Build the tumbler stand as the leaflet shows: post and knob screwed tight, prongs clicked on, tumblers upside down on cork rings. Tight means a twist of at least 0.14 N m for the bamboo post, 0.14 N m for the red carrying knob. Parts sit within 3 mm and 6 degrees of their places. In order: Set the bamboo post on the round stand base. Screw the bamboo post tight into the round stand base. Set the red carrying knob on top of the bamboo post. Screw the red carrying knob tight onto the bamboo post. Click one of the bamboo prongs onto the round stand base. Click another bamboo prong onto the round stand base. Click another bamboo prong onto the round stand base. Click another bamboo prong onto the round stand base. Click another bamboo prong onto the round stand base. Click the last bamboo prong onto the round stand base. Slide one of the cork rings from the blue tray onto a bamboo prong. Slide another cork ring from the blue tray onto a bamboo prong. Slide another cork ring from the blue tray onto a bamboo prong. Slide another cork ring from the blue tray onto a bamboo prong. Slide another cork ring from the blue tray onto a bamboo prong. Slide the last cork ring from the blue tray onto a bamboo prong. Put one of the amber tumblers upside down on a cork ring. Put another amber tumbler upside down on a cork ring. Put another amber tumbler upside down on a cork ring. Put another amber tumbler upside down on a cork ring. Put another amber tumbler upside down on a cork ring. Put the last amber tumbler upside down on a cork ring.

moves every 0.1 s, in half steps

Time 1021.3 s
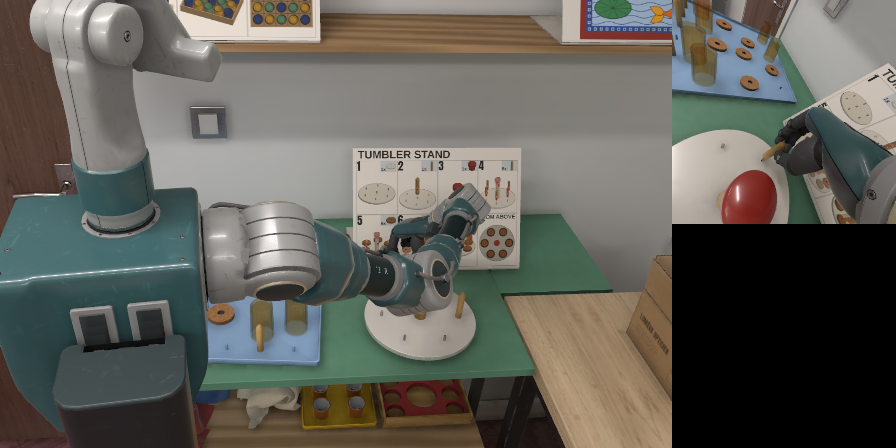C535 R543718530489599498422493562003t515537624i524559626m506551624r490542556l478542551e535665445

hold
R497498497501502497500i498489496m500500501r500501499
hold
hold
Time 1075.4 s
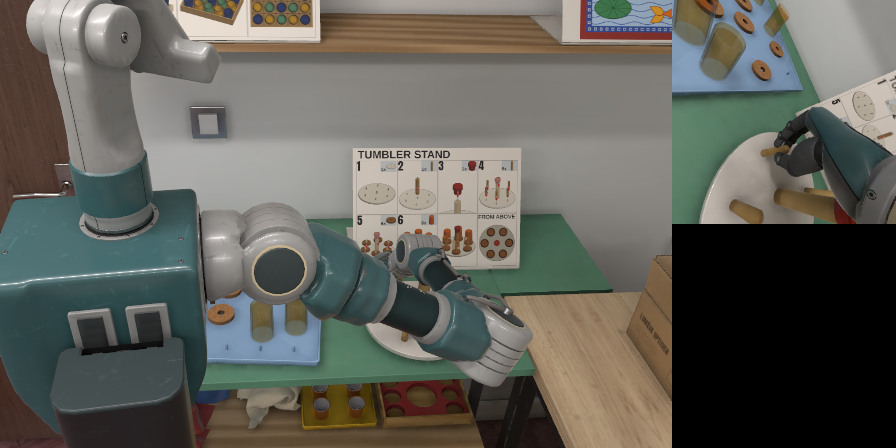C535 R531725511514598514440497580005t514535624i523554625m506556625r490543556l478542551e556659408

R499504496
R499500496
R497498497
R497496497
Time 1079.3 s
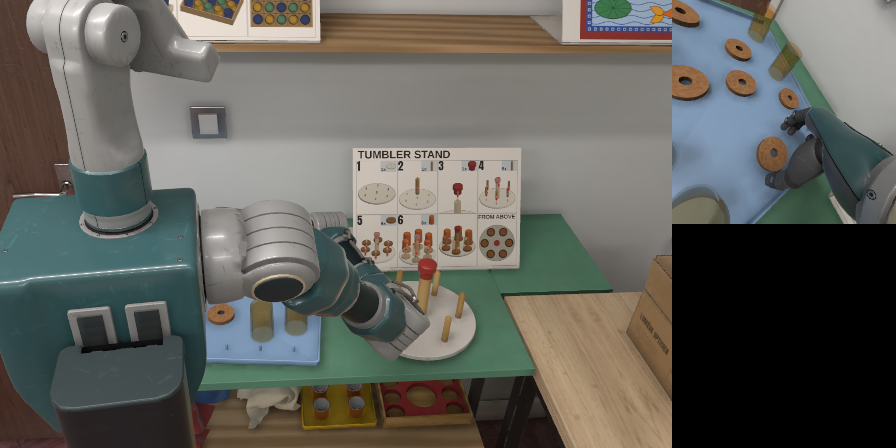C535 R481733533501600501441500581074t515502625i524591625m506591626r490540566l478539559e526678437

R501528497
R501528496
R499518496500500500500
R497508497
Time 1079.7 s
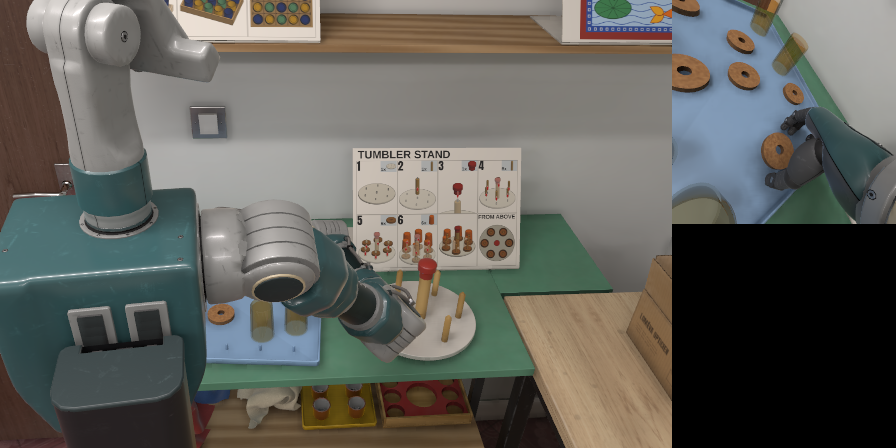C535 R481739533500600500441500581073t515502625i524591625m506590625r490540566l478539559e524679437

hold
Rm501501500
Rm501502500
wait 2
R499502496t500504500i500495500m500495500
R499504496
Ri500495500
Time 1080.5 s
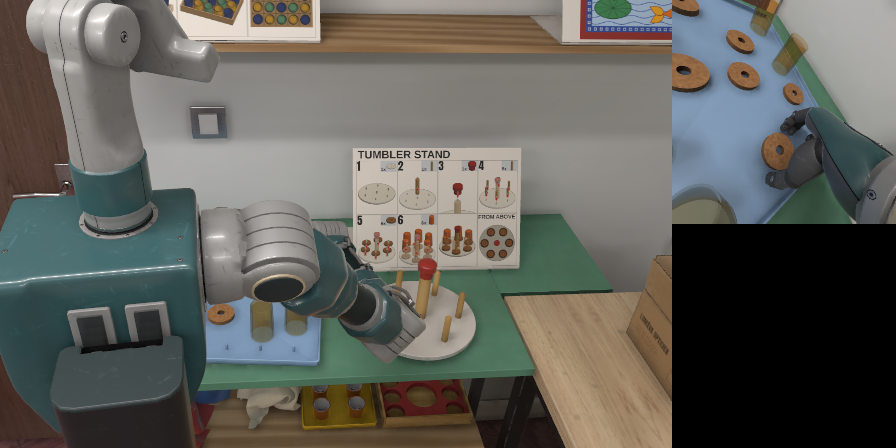C535 R481739533500600501441499581068t515505625i524587625m506589625r490540566l478539559e524680437

Rt500504500i500495500m500495500
Ri500495500m500495500
Rt500504500i500495500m500495500
Rt500504500i500495500m500495500
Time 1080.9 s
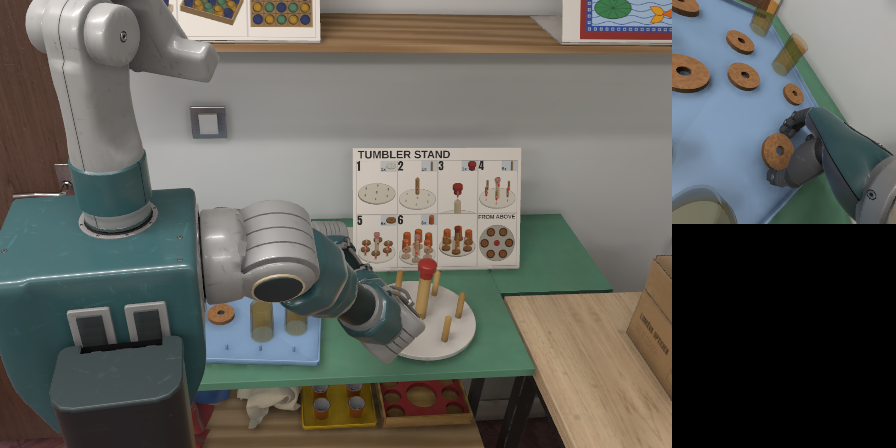C535 R481739533500600501441499581060t515508625i524584625m506584625r490540566l478539559e524680437

Ri500495500m500495500
Rt500504500i500495500m500495500
R499502496t500504500i500495500m500496500
R499496496t500499500i500495500m500501500
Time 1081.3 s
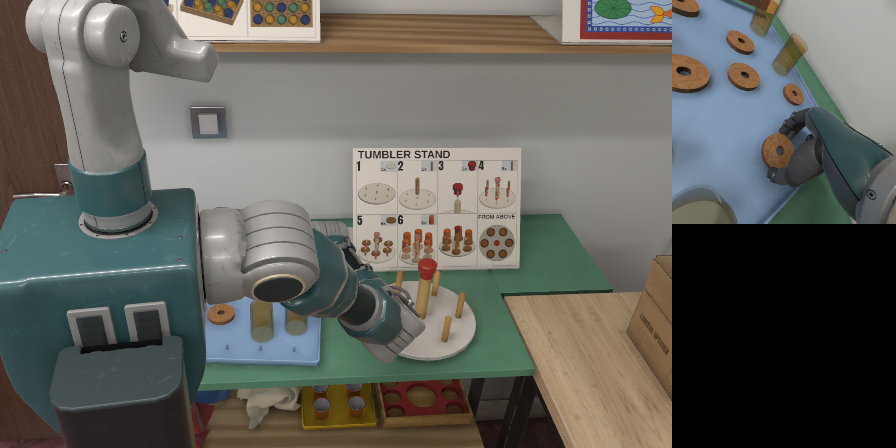C535 R481739533500600501441499581054t515511625i524581625m506580625r490540566l478539559e524680437

R501486496i500495500
R501470497i500495500
R499458498i500495500
R497460499t500504500i500499500m500499500
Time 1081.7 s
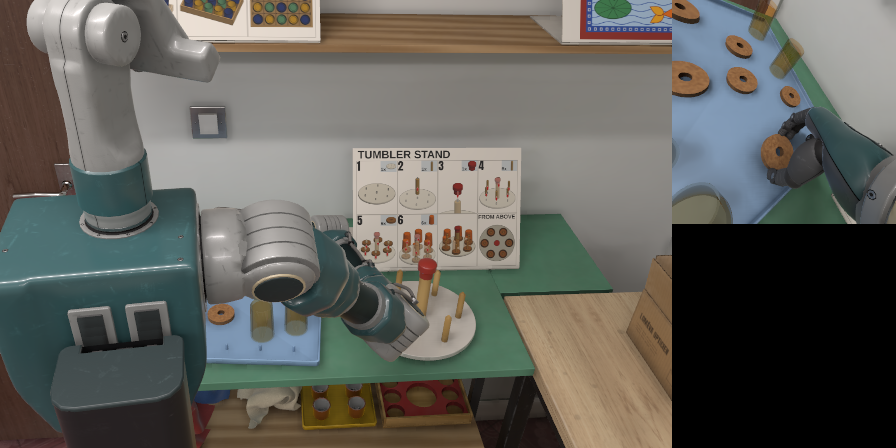C535 R482734533500600500441500581054t515509625i524576625m506581625r490540566l478539559e526678437

R497470499t501510500i499499500m500496500r500500498l501500498
R497484499t501516498i499497499m500494499r500500497
Ri499494499l501501497
R499498496i499491499m500493499r500500497
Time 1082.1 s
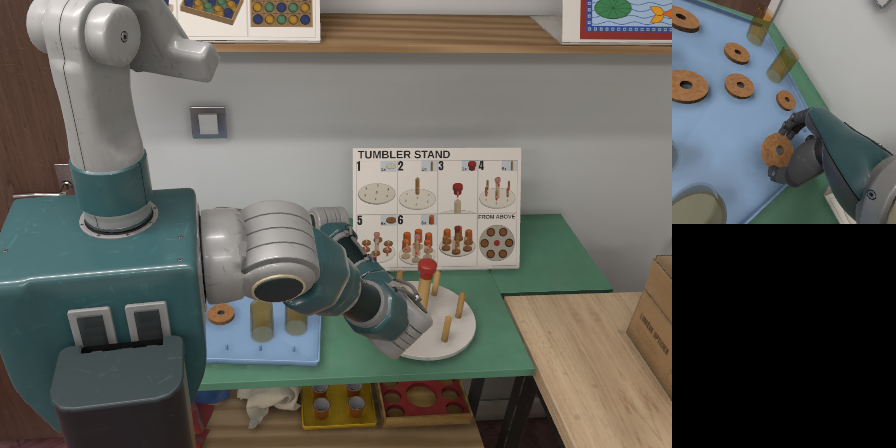C535 R481730533500600500441500581050t515513624i524578625m506580625r490540564l479539557e527677437

Ri499490499m500492499r500500497l501500497
R501496497500504500500l500500498
R506488500500522500500t501514499i500492499m500494499r500500497l500500498
R518478502500542500500l500500498
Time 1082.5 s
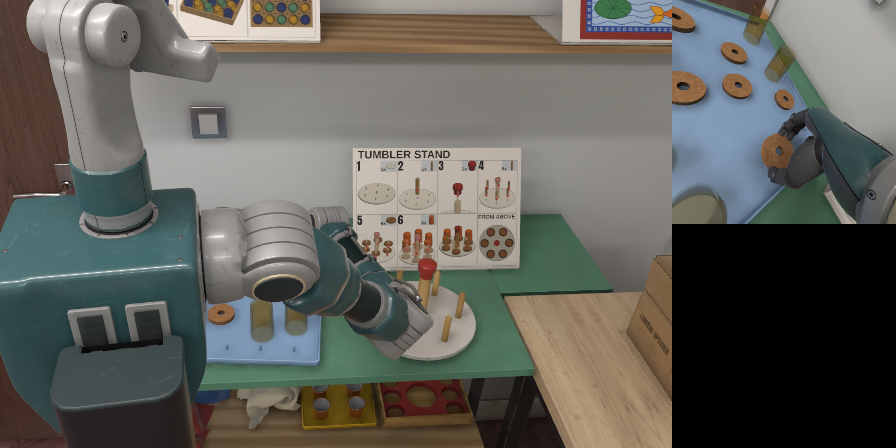C535 R482730533500600500446500584050t515512624i524576625m506578625r490540561l479540555e527678437

R541474507501556497500
R564476513501560497500r500501497l500501498
R583478519501560497500
R592480521499560498500
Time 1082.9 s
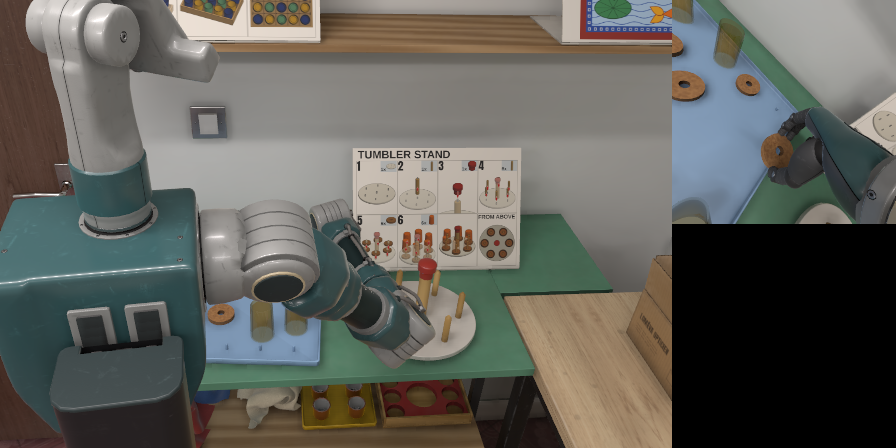C535 R494725536500600500483500599050t515512624i524576625m506578625r490541557l478540552e528679434

R590482519499560498500
R583484518501562497500r500501499l500501499
R577484515501562497500
R577484515501560497500
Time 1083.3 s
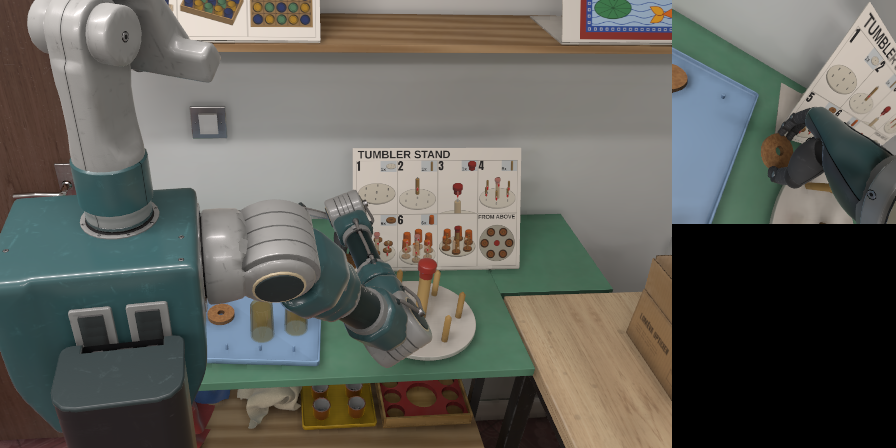C535 R513722540500600500527500596050t515512624i524576625m506578625r490542556l478541551e526680435

R587482518499560498500
R595482517499560498500
R596482513499560498500
R589482507501560497500
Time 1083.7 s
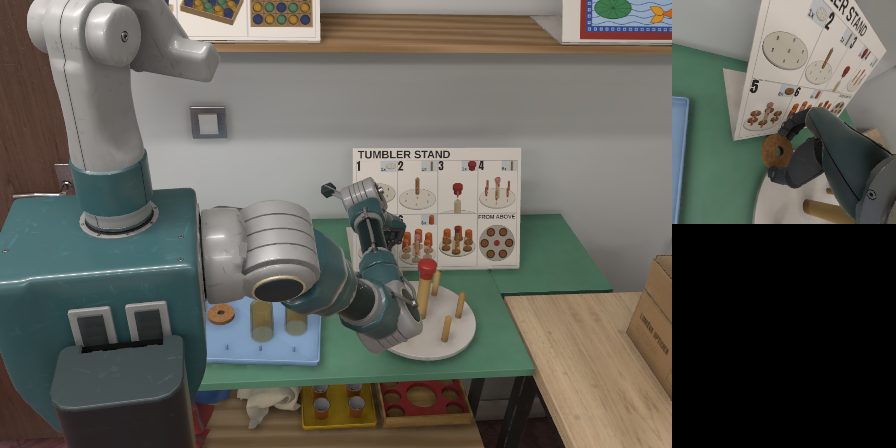C535 R532719543499600499564501576050t515512624i524576625m506578625r490542556l478542551e524678441

R579482502501560496500
R571484496501560496500
R562486489499560498500
R555488483499562498500
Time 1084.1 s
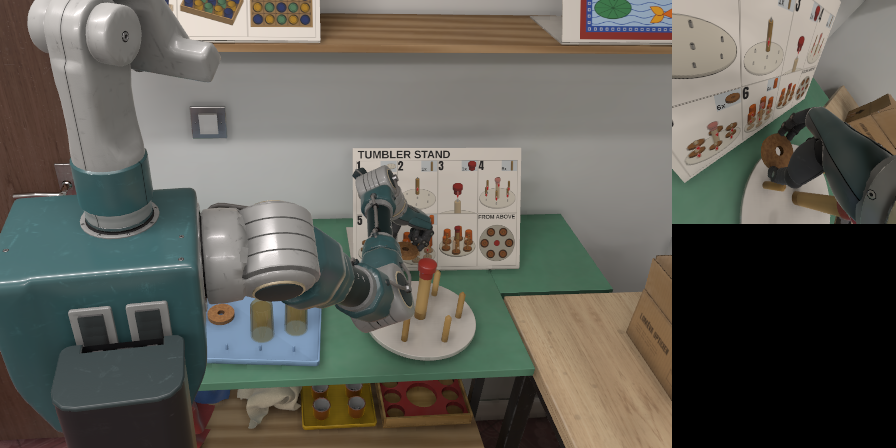C535 R548716543500600500591501542050t515512624i524576625m506578625r490542556l478542551e521674448

R548488474499562498500
R543490466499560498500
R548490449501560497500
R552494437499558498500
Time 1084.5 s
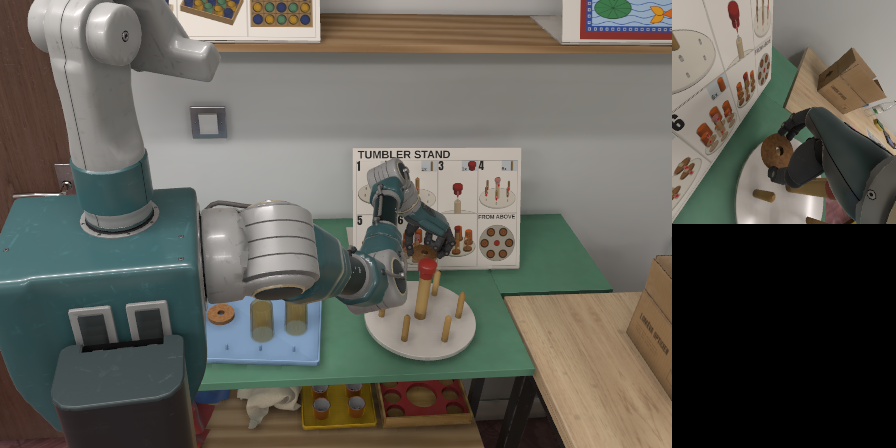C535 R558715537499600500600501500050t515512624i524576625m506578625r490542556l478542551e519671453

R539506448499550498500
R520514472499538498500
R501512491499520498500
R497504497
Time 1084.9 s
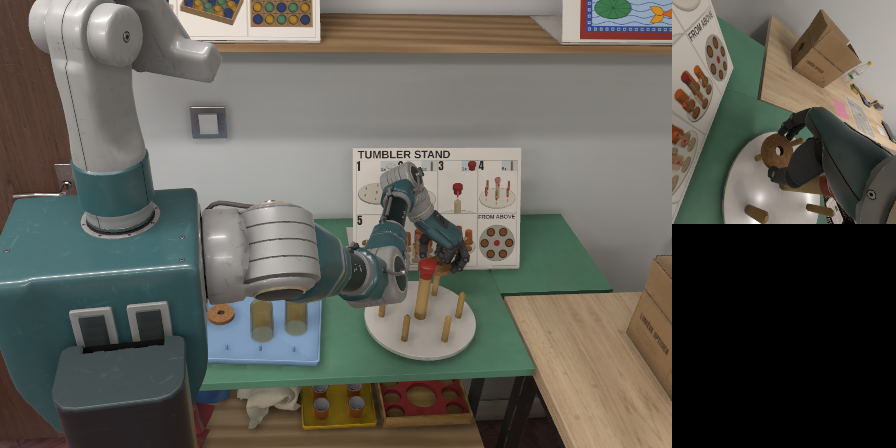C535 R564717530500600500596500472050t515512624i524576625m506578625r490542556l478542551e519669455

hold
hold
R499498496500500500500
R499498496
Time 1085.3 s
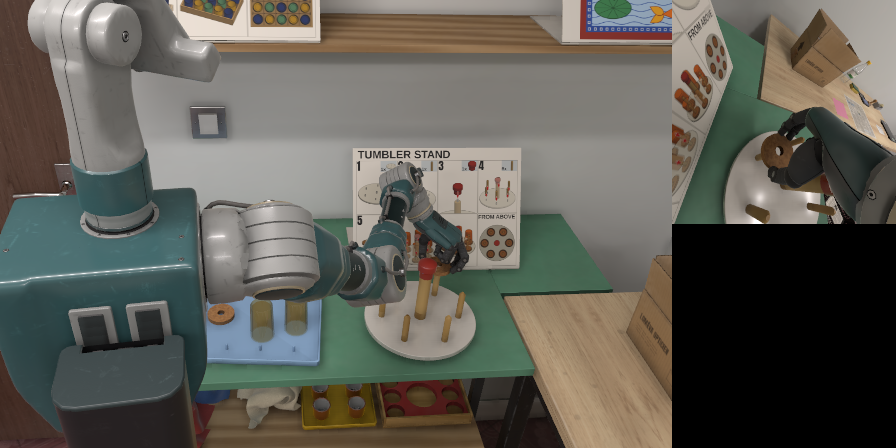C535 R564717530500600500596500472050t515512624i524576625m506578625r490542556l478542551e518669455

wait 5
R499496496
hold
hold
R498498494
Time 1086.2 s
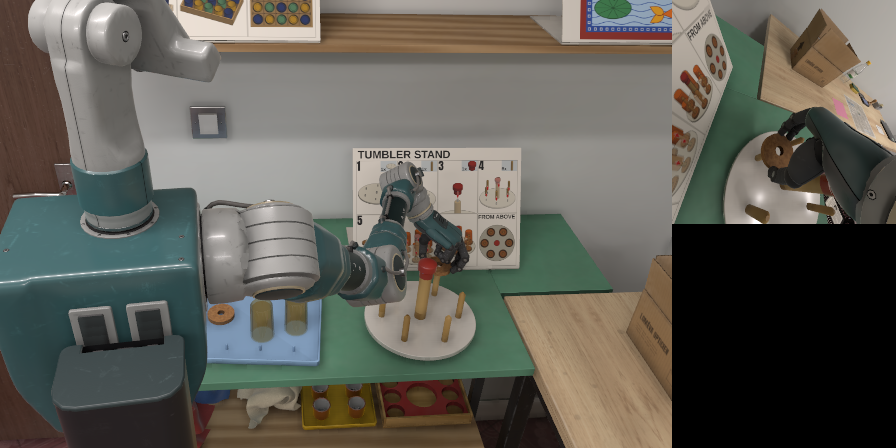C535 R564717530500600500596500472050t515512624i524576625m506578625r490542556l478542551e519669455

R499500496
R499512496
R499528498
R497542497
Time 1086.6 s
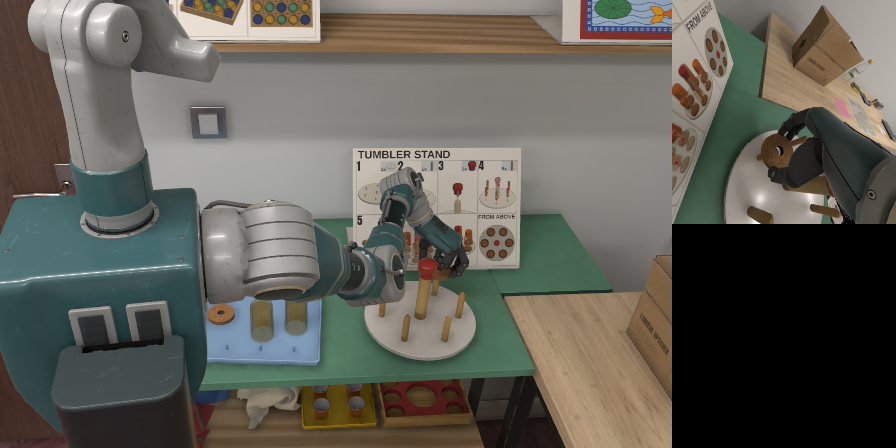C535 R564721530500600499596500472050t515512624i524576625m506578625r490542556l478542551e518669455

R497548497
R497556497t502514499i498492499r499501499
R499558496
R499550496
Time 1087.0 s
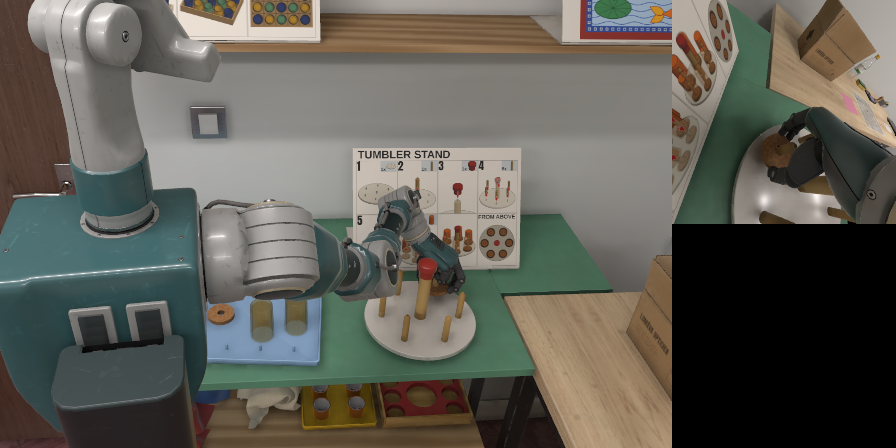C535 R564733530500600499596500472050t515512624i524576626m506578625r490543556l478542551e515669457

R499536496
R497516497
hold
hold
R498498494
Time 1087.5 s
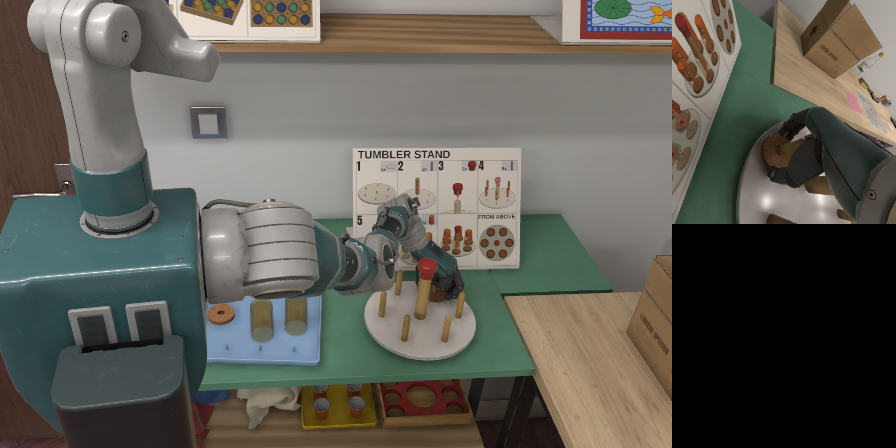C535 R564737530500600500596500472050t516512625i523576626m506578625r490543556l478542551e514667459

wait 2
Rt500507499i500496499m500497499
R498496494t499500500i500499500m500499500
Rt500499500i500501500m500501500
R498492494t500499500i500502500m500502500
R496470495500496500500t500499500i500503500m500503500
